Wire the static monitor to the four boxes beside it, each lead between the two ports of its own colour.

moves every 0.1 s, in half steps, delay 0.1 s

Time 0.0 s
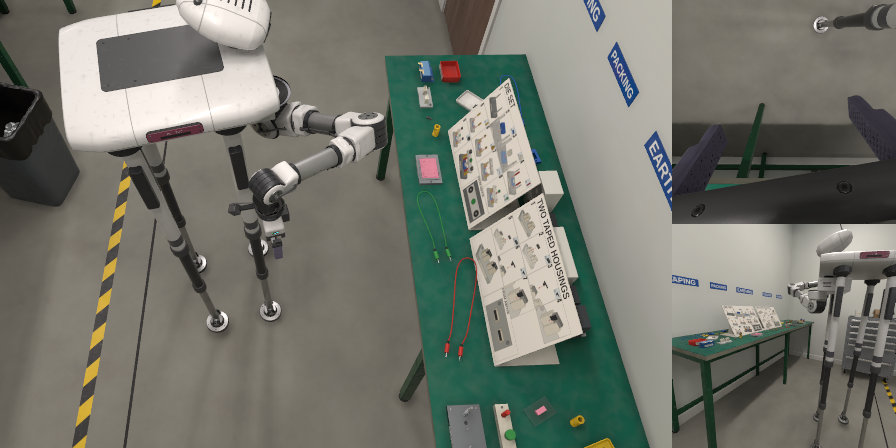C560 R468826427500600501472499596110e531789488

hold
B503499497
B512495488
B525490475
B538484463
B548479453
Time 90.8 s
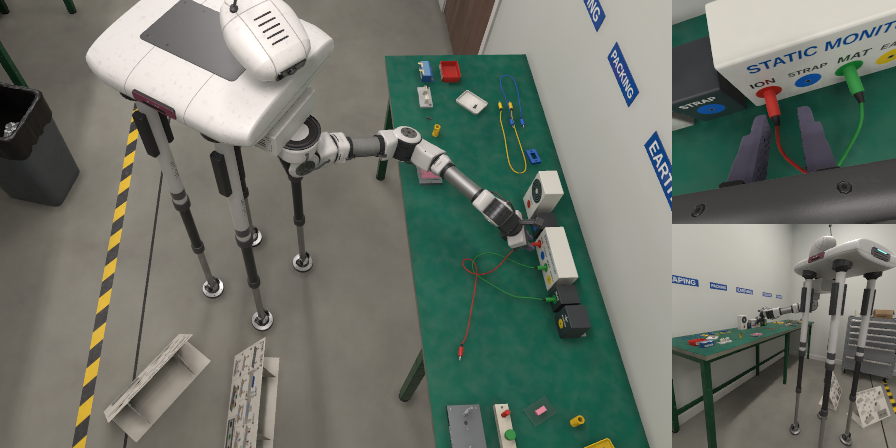C560 R663886455565576496494500400026e564846524

R454478453500538500500
R455482448498540499500
R456484447498540499500
R454486446500540500500
R454488446501540498500
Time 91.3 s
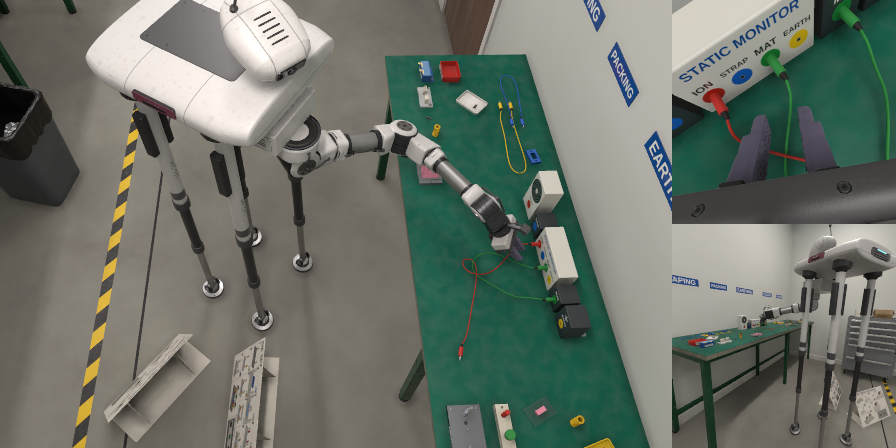C560 R650881442560575472458500409026e562845531

R456490444498540499500
R454490443498540499500
R454490443498540499500
R454492443500540500500
R457494442500540500500
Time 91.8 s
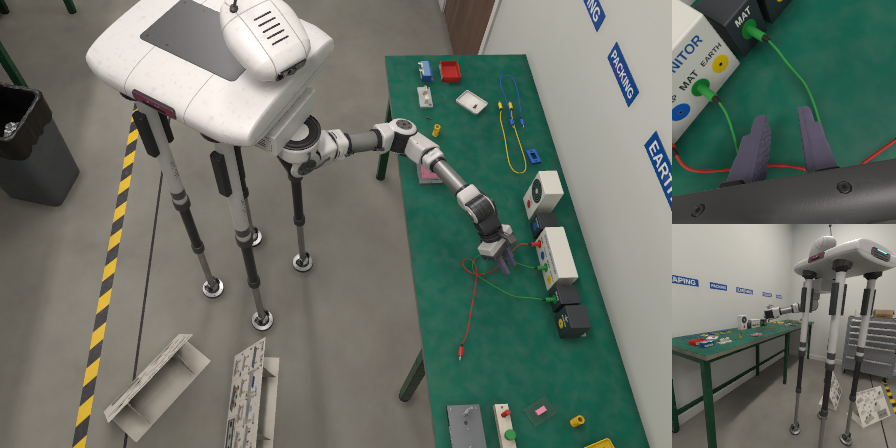C560 R638878428548574453430500429026e562845531

R457494442498540499500
R457496442498540499500
R456498441498540499500
R456498441500540500500
R456500441499540502500
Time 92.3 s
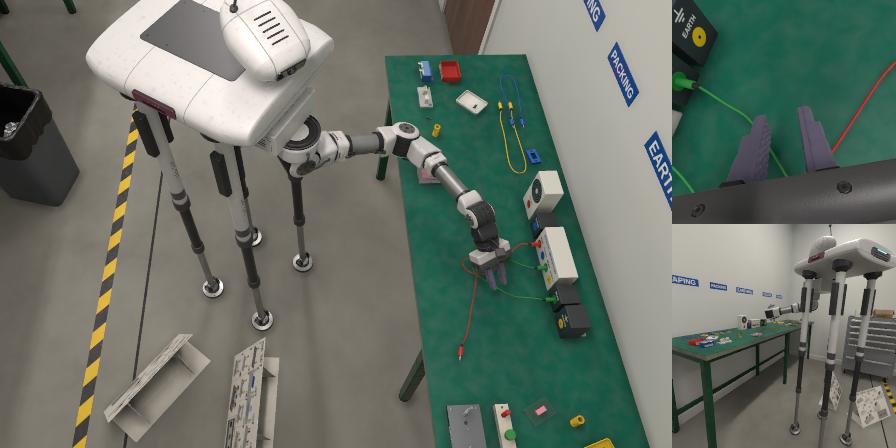C560 R627877413529573439410501457026e564845526

R457500442497540500500
R456502444498540499500
R456502444498540499500
R454502443500540500500
R454506446499540502500
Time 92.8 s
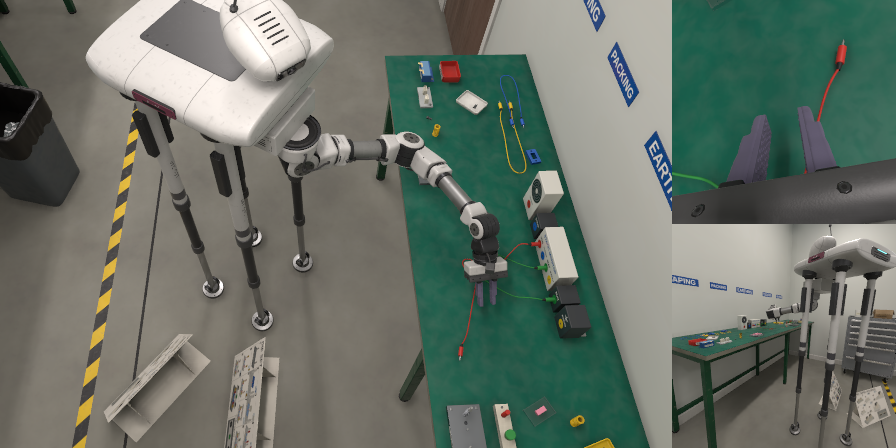C560 R616877399506573432400500491026e567846516

R456510447498538499500
R459514449498536499500
R464520456500530500500
R472522465499522502500
R481522479499512502500
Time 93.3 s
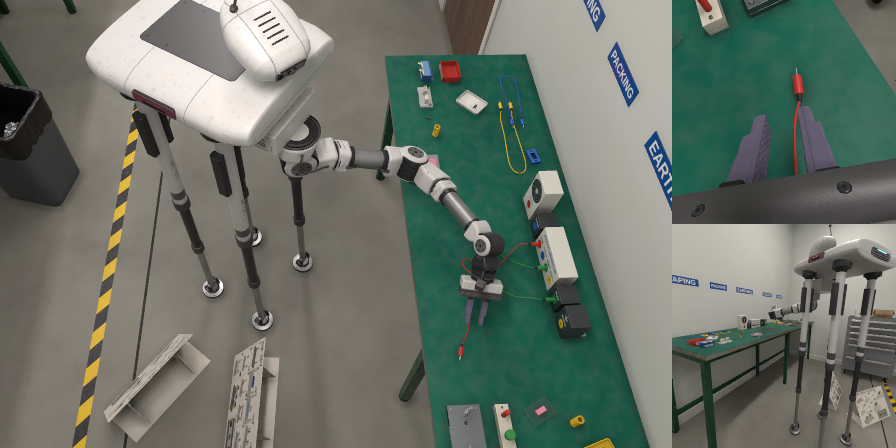C560 R606881387487572432402500520026e568848505

R490516487500506500500
R497510495
hold
hold
hold
R498506493
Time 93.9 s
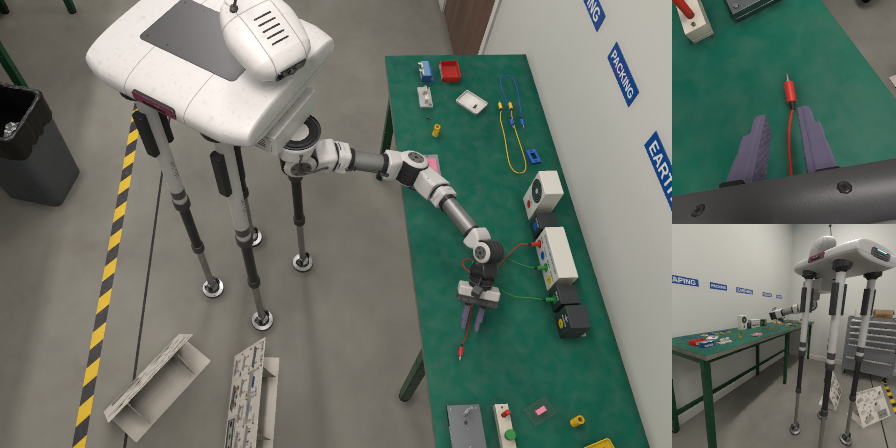C560 R605884385485572432402500522026e568849503

R495514485
R488528471
R486536461500502500500
R485542456
R485542459
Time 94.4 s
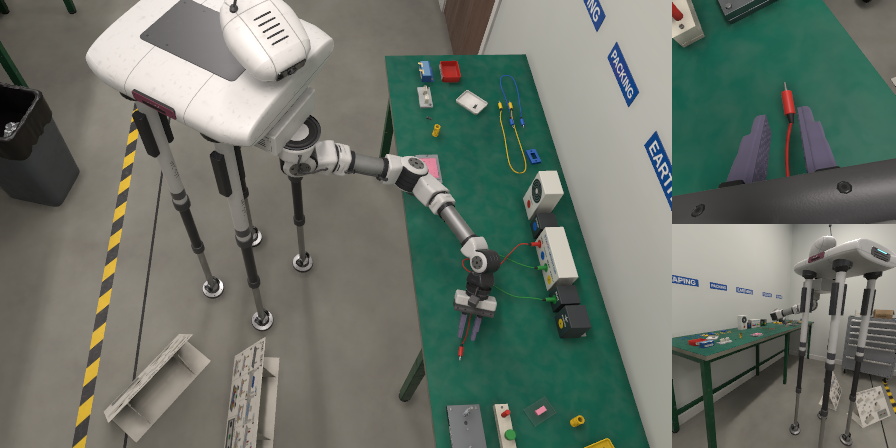C560 R602889379484572432403500523026e568851499

R489540470
R494532482
R498522490
R500514494
R500508497
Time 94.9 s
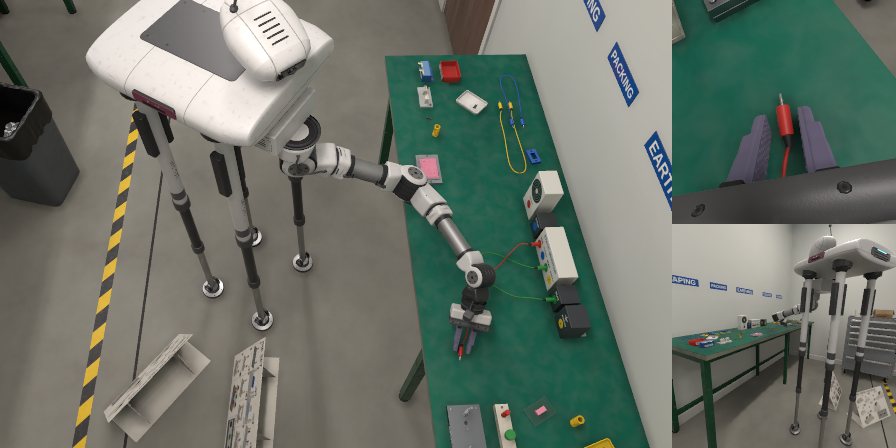C560 R600897373484572432403500523026e567855493

hold
R500504500500502500474
hold
R500504500500500500500
hold
hold
